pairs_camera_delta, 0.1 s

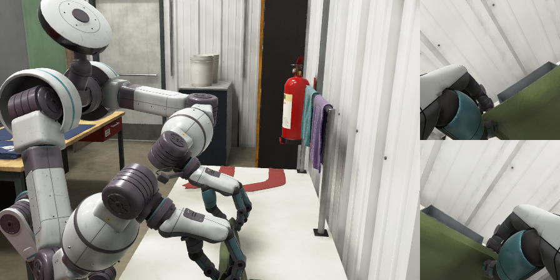R 22 273 755, 27 94 21, 95 -23 -19, 3, tips 22 50 151, 30 74 154, 6 73 154. L 55 219 982, 26 94 22, -96 21 21, 4, tips 22 -50 151, 30 -74 154, 6 -74 153. Base. Camera 1502, 0 -97 -26

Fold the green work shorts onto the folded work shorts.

R: position x=-17 y=+15 z=+6 rotation rx=-0.3 ry=+0.1 rz=-0.4 grip=-3 thumb thumb_x=+3 thumb_y=+26 thumb_z=-12 index index_x=-1 index_y=-21 index_z=-8 middle middle_x=+0 middle_y=-10 middle_z=-5 | L: position x=-18 y=+16 z=+7 rotation rx=-0.3 ry=+1.1 rz=-0.1 grip=-4 thumb thumb_x=+3 thumb_y=-24 thumb_z=-10 index index_x=+0 index_y=+19 index_z=-8 middle middle_x=+1 middle_y=+8 middle_z=-3 | base forward=+0 left=+0 turn_left=+0.0
